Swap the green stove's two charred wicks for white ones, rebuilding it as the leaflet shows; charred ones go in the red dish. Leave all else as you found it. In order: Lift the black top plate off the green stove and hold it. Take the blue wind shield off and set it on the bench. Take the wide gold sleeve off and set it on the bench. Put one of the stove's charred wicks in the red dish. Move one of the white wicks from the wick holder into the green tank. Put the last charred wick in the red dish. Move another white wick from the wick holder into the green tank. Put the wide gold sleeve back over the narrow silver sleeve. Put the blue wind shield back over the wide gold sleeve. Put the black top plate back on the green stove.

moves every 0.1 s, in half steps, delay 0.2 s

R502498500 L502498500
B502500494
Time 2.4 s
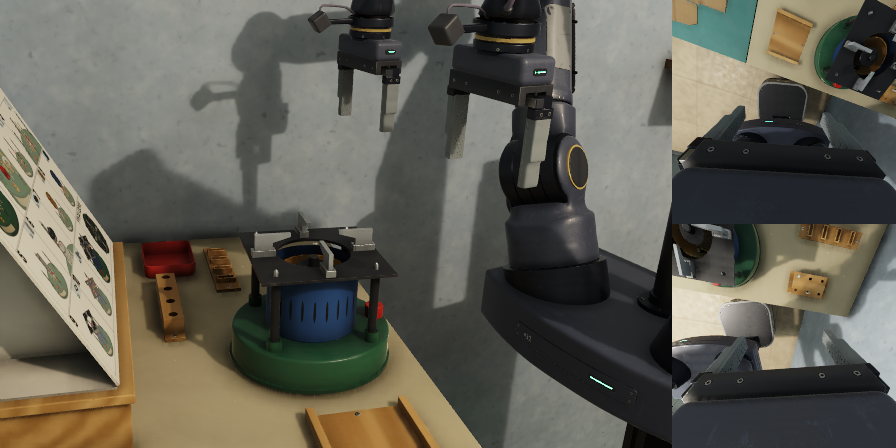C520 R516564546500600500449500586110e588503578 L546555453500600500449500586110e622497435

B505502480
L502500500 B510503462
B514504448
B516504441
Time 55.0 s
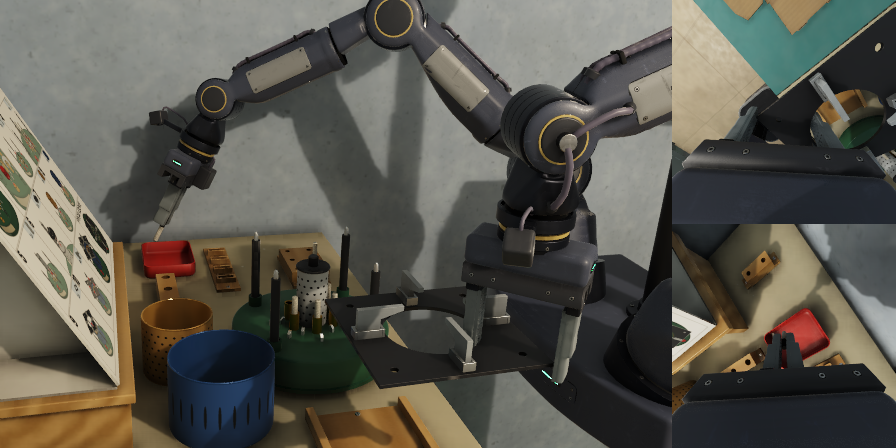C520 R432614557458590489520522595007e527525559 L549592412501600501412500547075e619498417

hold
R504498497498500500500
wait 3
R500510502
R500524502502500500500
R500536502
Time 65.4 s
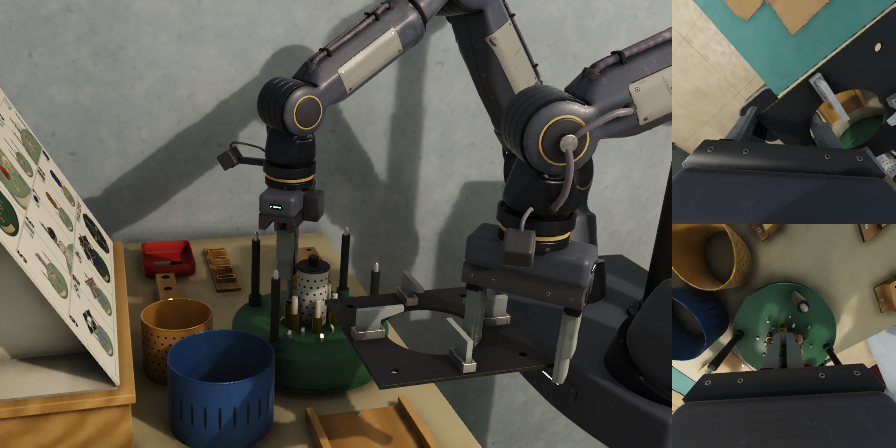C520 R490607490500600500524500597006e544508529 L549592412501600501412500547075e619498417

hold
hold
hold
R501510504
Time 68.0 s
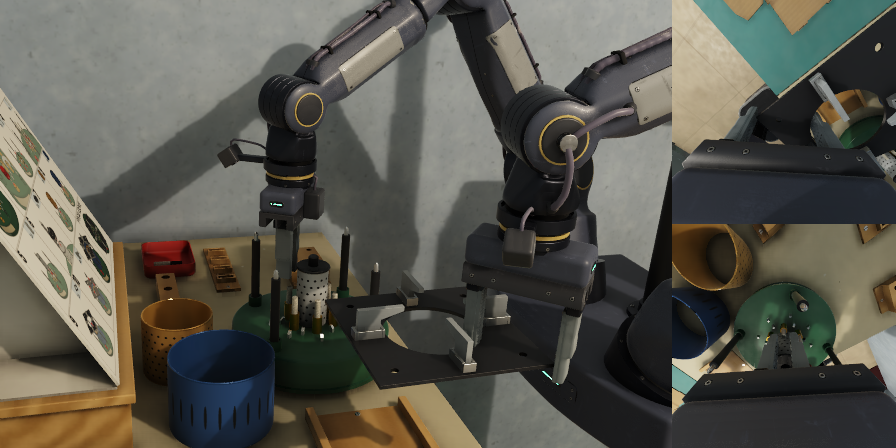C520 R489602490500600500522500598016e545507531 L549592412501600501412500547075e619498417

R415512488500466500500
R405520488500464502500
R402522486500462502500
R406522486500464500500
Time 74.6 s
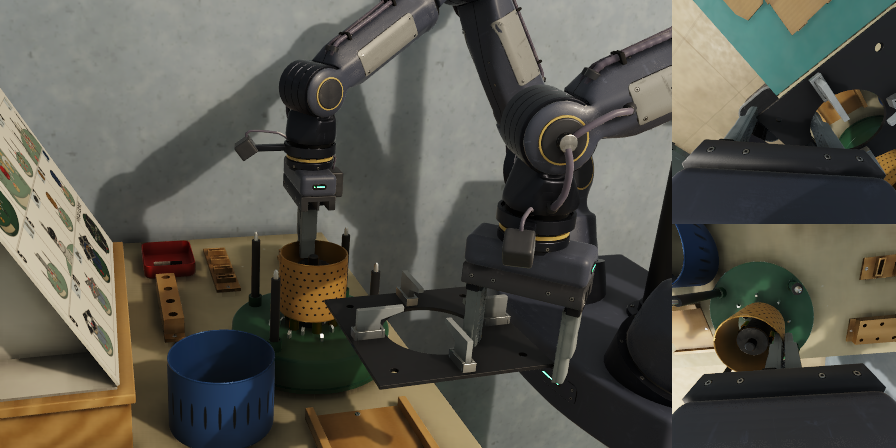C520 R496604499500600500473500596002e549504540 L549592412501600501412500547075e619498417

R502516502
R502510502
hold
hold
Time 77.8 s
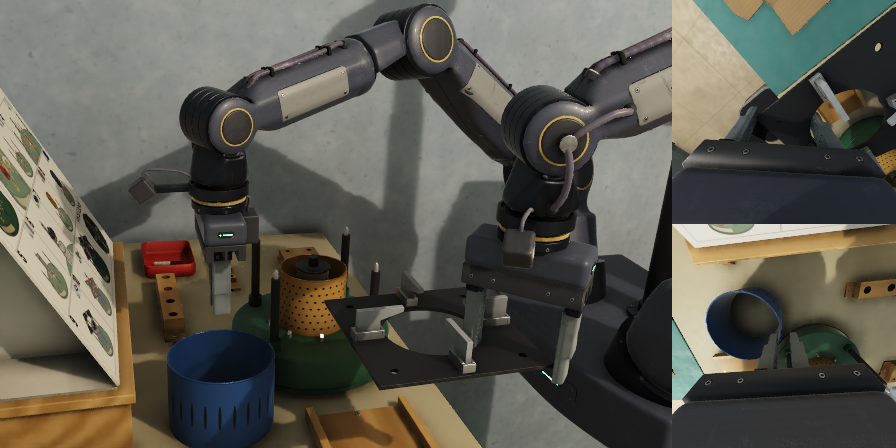C520 R470606460500600500473500596016e529530509 L549592412501600501412500547075e619498417

hold
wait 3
R502512502500502500500
R502526502
R502540502
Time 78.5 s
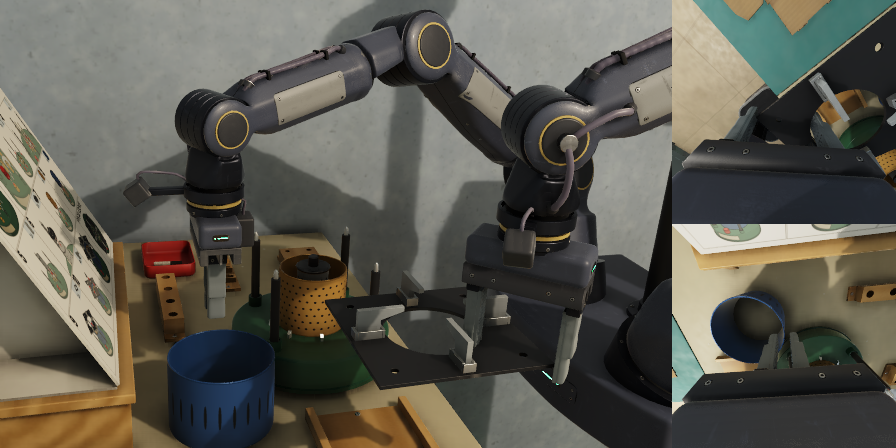C520 R469606460500600500473500596016e528530509 L549592412501600501412500547075e619498417

R500542502
R502538502
R503530504
R502514502
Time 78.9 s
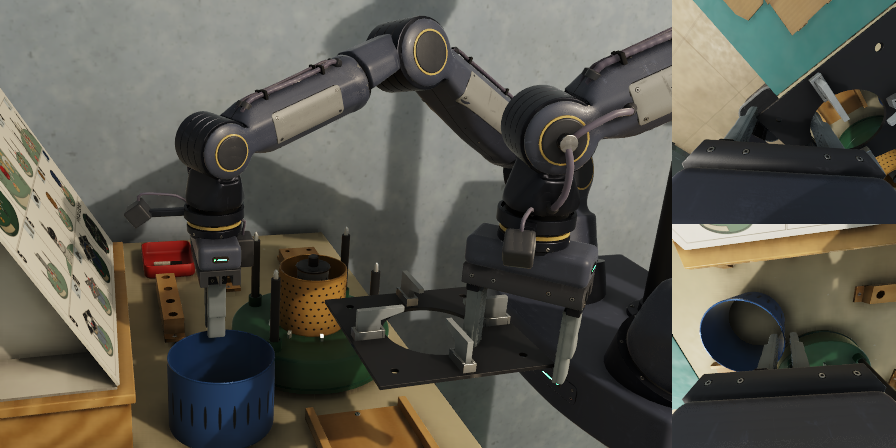C520 R469614460500600500474500596016e527533508 L549592412501600501412500547075e619498417

R502504502
hold
hold
R500498502500500500484
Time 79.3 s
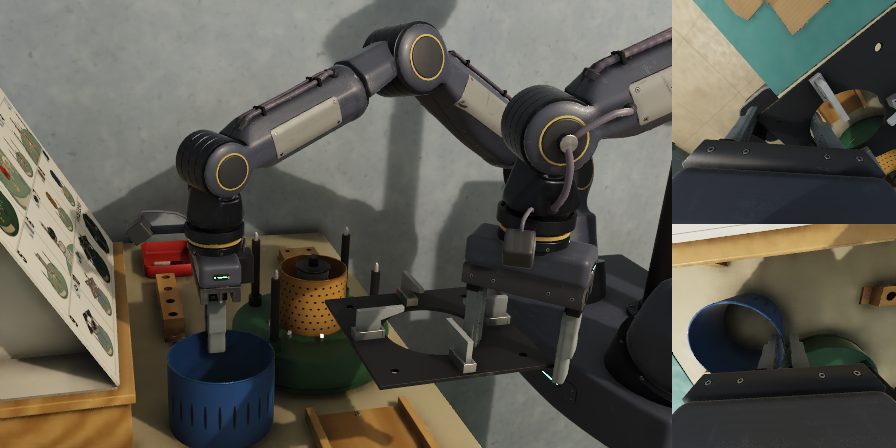C520 R470617460500600500474500596016e527533508 L549592412501600501412500547075e619498417

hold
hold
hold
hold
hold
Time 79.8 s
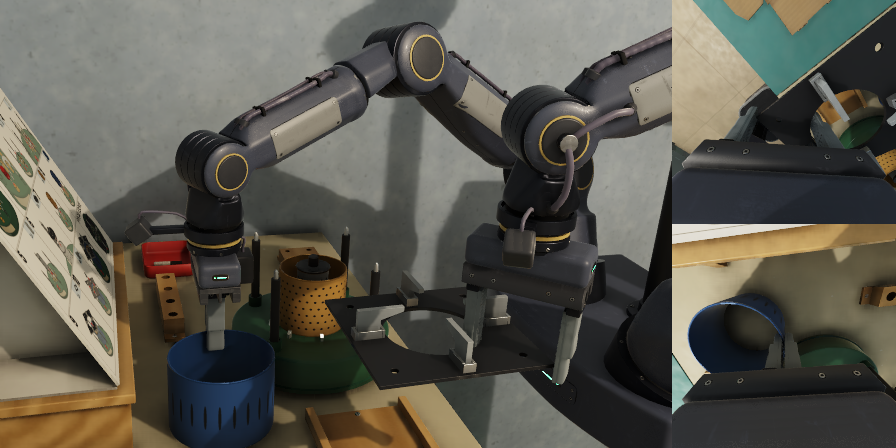C520 R470617460500600500474500596002e526534508 L549592412501600501412500547075e619498417

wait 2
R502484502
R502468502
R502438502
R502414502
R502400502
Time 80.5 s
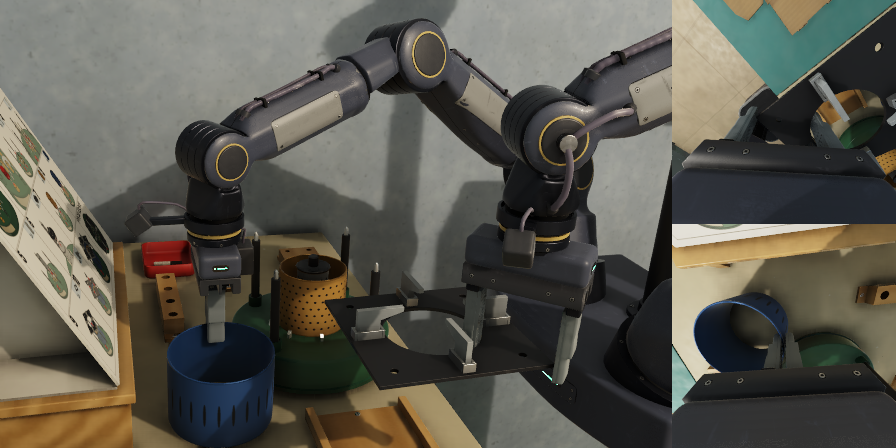C520 R470611460500600500474500596005e528531509 L549592412501600501412500547075e619498417

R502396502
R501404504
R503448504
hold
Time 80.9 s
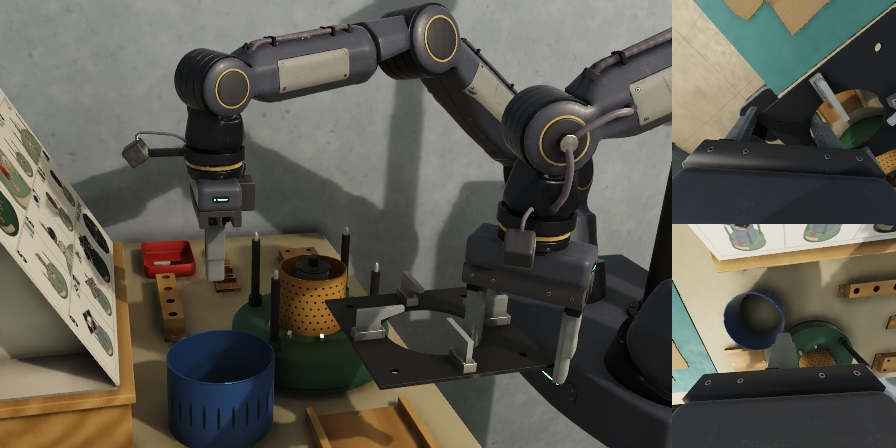C520 R470590460500600500474500596000e531527509 L549592412501600501412500547075e619498417

hold
R502514502500500500516
R502532502
R500558502
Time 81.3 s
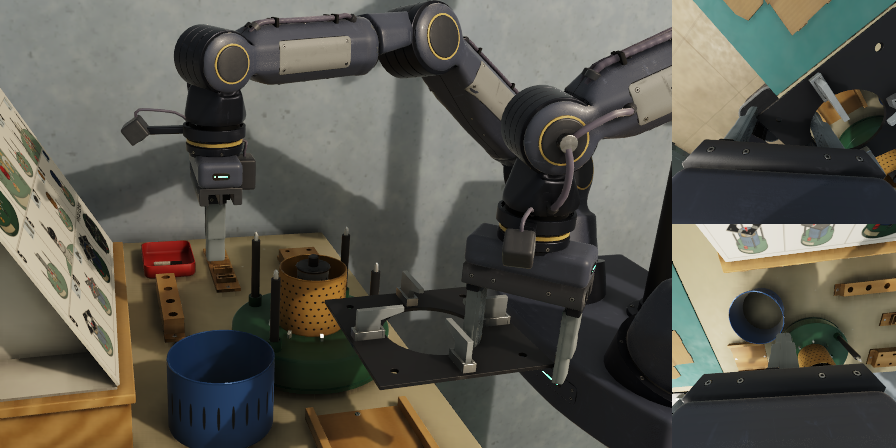C520 R470589460500600500474500596000e531527509 L549592412501600501412500547075e619498417

R500574502
R502566502
R502544502
R502520502 L502496502
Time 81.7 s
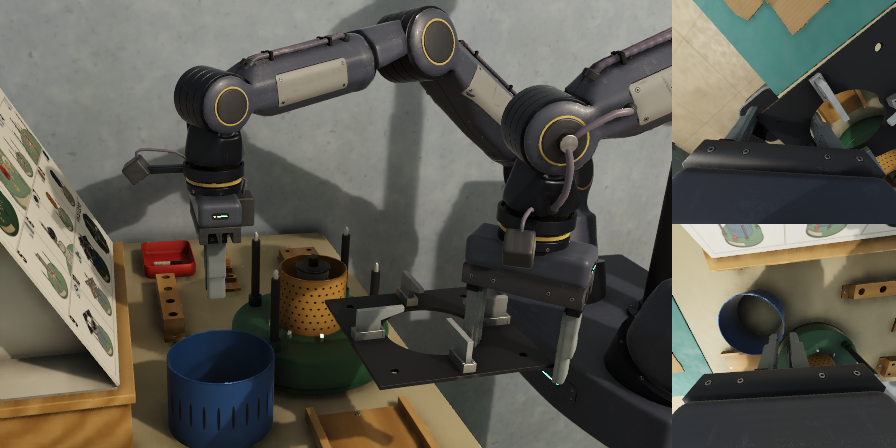C520 R470603460500600500474500596016e529529509 L549592412501600501412500547075e619498417

R502506502
hold
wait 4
R500512502
R498526502500498500500
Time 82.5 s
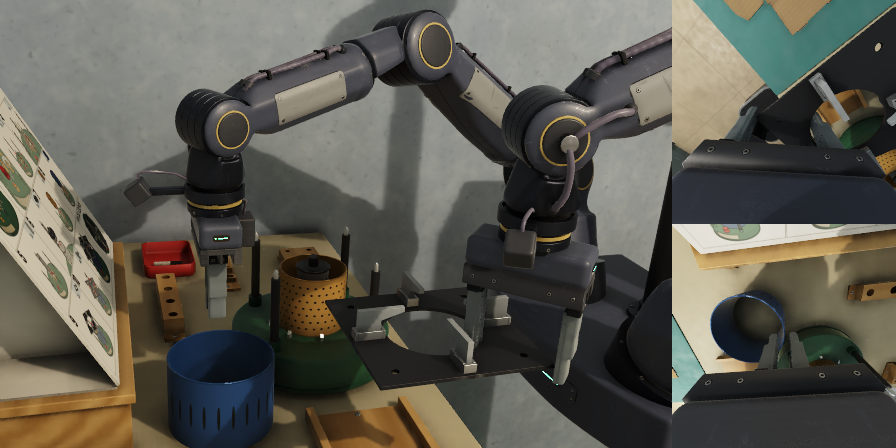C520 R470606460500600500474500596016e529530509 L549592412501600501412500547075e619498417

R500538502
R500544502
R502538502
R502528502
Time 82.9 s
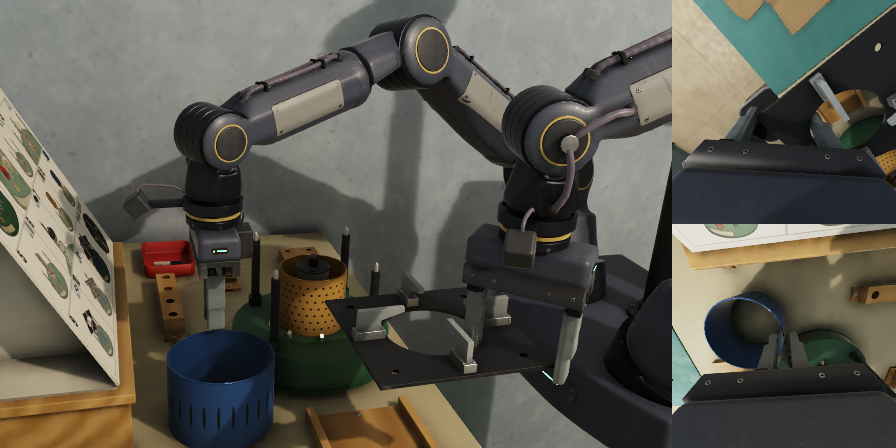C520 R470612460500600500473500596016e527532508 L549592412501600501412500547075e619498417

R502516502
hold
R500498502
hold
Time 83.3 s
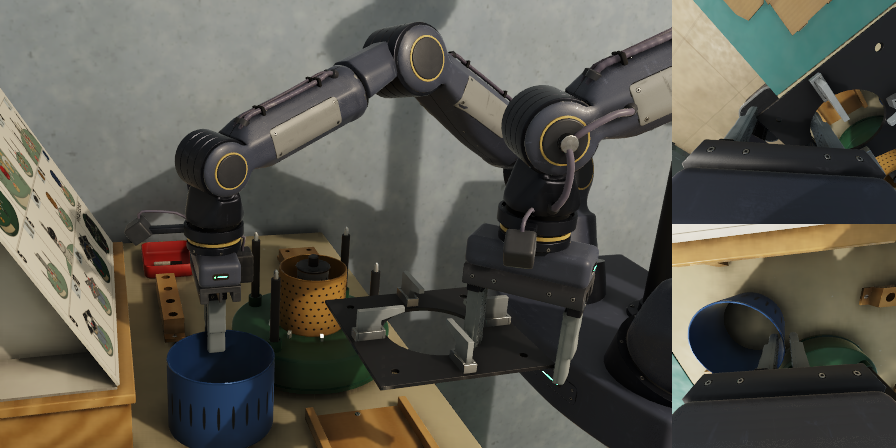C520 R469617460500600500473500596016e526534508 L549592412501600501412500547075e619498417

R502498502500500502484
hold
hold
hold
hold
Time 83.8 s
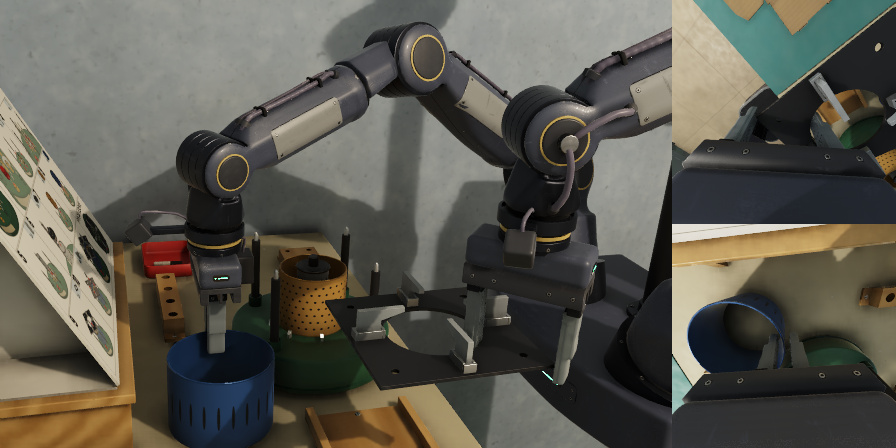C520 R469617460500600500473499596016e527533508 L549592412501600501412500547075e619498417

hold
hold
hold
R502486502
R502468502
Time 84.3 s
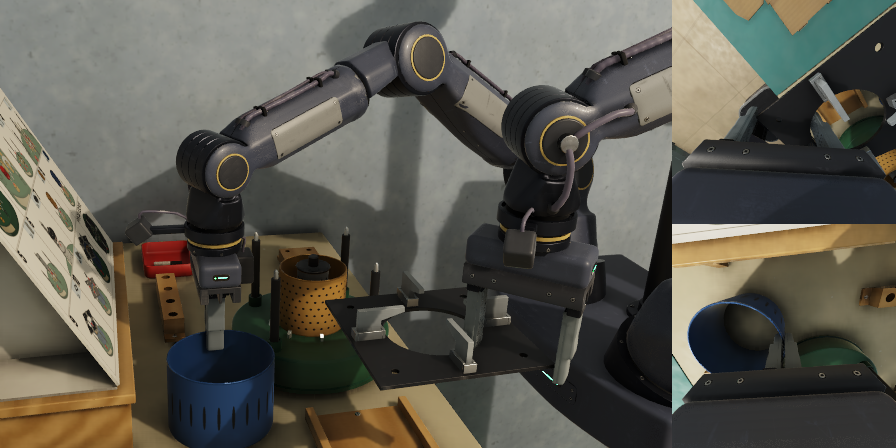C520 R469617460500600500473500596002e527533508 L549592412501600501412500547075e619498417

R500438502
R500414502
R502396502
R502392502498500498500
